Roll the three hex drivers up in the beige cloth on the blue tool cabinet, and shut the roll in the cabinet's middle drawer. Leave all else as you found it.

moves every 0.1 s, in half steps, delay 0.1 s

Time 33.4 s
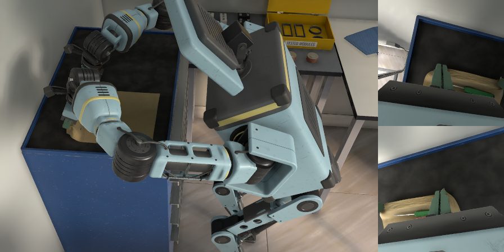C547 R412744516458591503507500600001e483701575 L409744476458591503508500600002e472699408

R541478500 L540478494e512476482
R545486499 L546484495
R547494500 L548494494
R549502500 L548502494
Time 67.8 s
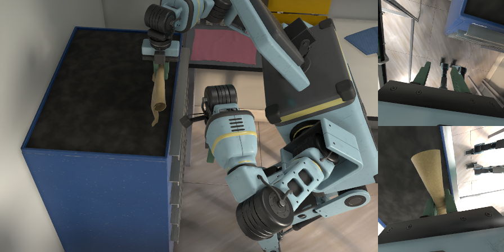C547 R483720508500600500600500494018e528688567 L522735441495600500507500600050e546696368

L496592544497504505500
L495606550496504507500e451520538
L496610554496506507500
L496608554496506507500
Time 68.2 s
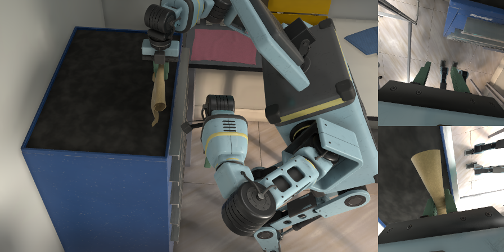C547 R483720508500600500600500494018e528688567 L522751448492600498510503600050e537700374

L498610555496506507500
L496610554496506507500e442544569
L496606548494510511500e447544574
Re500500500 L493600540491514514500e455548574
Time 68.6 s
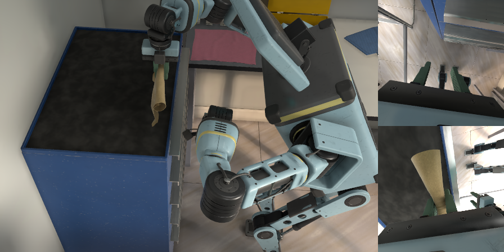C547 R483720508500600500600500494018e528688567 L522777461486599495514507599050e524709388

L492592527487522524500e463546578
L489580514481530533500
L490566500475540542500
L488558491469546548500
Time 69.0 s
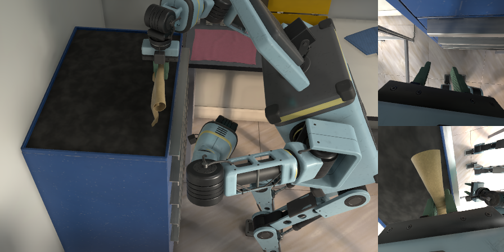C547 R483720508500600500600500494018e528688567 L520797468469594488527521594050e516718405

L488554489467548550500
L490552492467548550500e488546602
L489550494468548552500e497556606
L491550496469548550500e509586570
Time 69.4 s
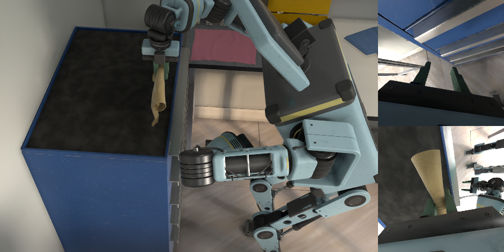C547 R483720508500600500600500494018e528688567 L518809466438577485543549576050e512728424

L495546497470544545500e523624489
L497544495473538539500e538636428
L496542491475536540500e551624407
L495540493473538541500e558604412
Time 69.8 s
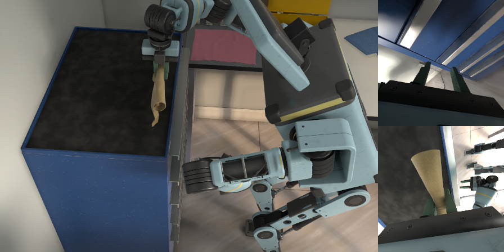C547 R483721508500600500600500494018e528688567 L516820465411545499540581544050e516751426

L497542495473540541500e560584423
L494546499472540543500e557566437
L488548499473540541500e550550451
L483544502476534536500e537534469
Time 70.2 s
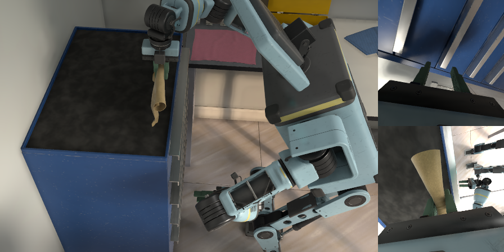C547 R483720508500600500600500494018e528688567 L515829465404517520521596518050e528770410

L481536502480526526500e524522483
L485524503486518517500e514514491
L489514502494510509500e510508492
L494506501497504503500
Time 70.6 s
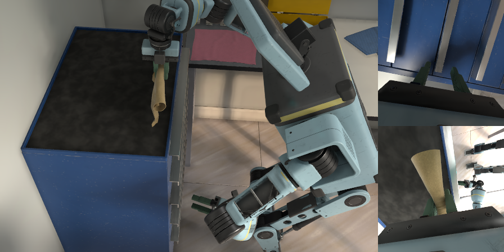C547 R483721508500600500600500494018e528688567 L512837465408501538502600501050e534776406

L498502500
hold
hold
hold
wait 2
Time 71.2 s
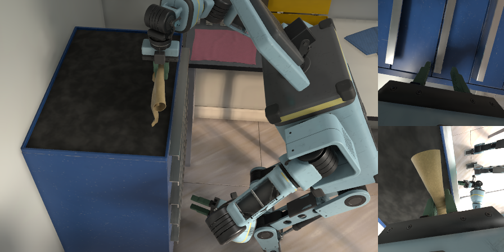C547 R483720508500600500600500494018e528688567 L512838466408500540500600500050e535776406

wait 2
L491498502
L482496506e502498490
L470494514e505500487
L461494518e505500487
L457496519e505500489
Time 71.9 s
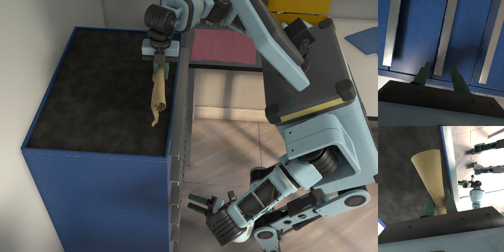C547 R483720508500600500600500494018e528688567 L508837467408500540500600500050e535776404

L457498517e506502491
L460500516e508504493
L462500514e507506495
L471500512e507506495
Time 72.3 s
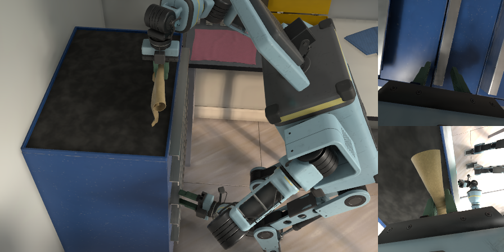C547 R483720508500600500600500494018e528688567 L499837471408500540500600500050e537776402

L482500508e505504497
L491500504e502502498
hold
hold
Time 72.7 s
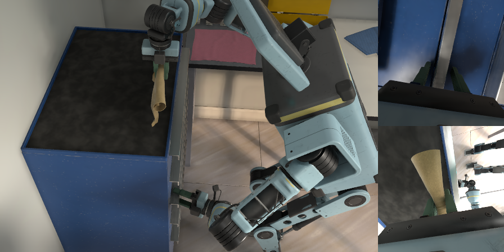C547 R483720508500600500600500494018e528688567 L494837473408500540500600500050e538777402

L502500500500500500462
hold
L500500500e508504493
Le508504492
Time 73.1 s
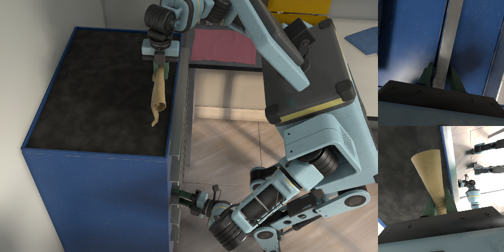C547 R483720508500600500600500494018e528688567 L494837473408500540500600500030e538777402

hold
hold
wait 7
L502500498
L509500498e512506490
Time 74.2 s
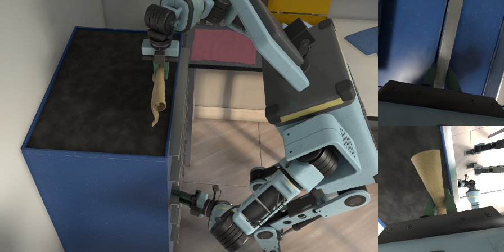C547 R483720508500600500600500494018e528688567 L494837473408500540500600500024e539778401

L521500496e522512482
L538500496e524512483
L567500494e524514485
L598500493e530518484
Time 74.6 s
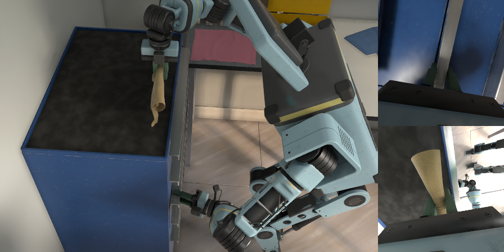C547 R483721508500600500600500494018e528688567 L495837473408500540500600501024e541779399

R512498501 L618500493e539524480
R520500502 L610502491e555528475
R537504508500500502500 L600502493
R556508514 L600502493e558526480
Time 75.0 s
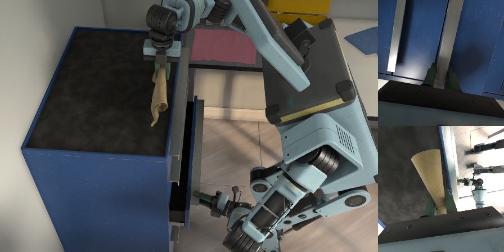C547 R484721508500600500600500494018e529688568 L514837472408500540500600501024e550784395

R574510518501500504500 L604502492e564528481
R582510518501500504500 L606502492498502500500e563526485
R584510516501500504500 L604502492e567524486
R582512516 L596502492e564520487
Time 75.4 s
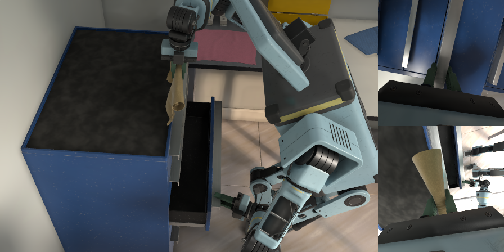C547 R499723511496600500600504494018e532687580 L537836470408500540500600501024e562790392

R582512518500500502500 L581502493e559516490
R582512518501500504500 L565502494e553510491
R580510518 L544502495e536506494
R572510516502500502500 L527502498
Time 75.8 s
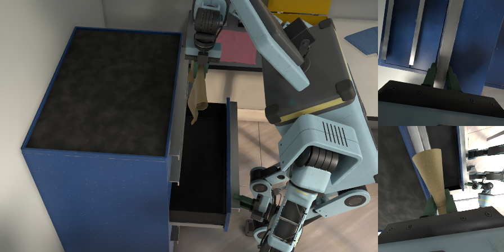C547 R517726515493600500600507494018e536686589 L553836469408500540500600501024e575793390

R553508512
R533504507 L504502499
R514502503500500500500
hold
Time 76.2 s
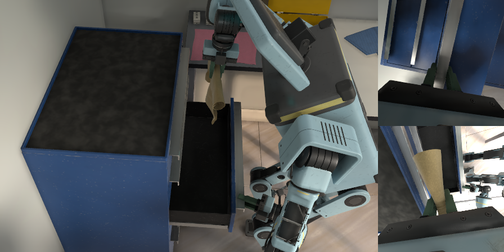C547 R529727518492600501599509494018e539685593 L556836469408499540500600501024e577794390

hold
hold
hold
hold
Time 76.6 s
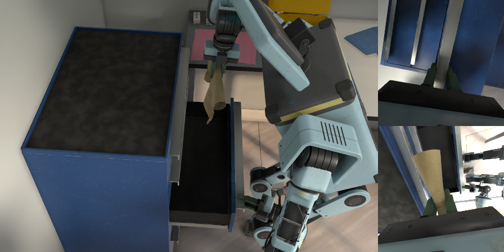C547 R529728518491600501599509494018e539685593 L556836469408499540500600501024e577794390

hold
hold
hold
hold
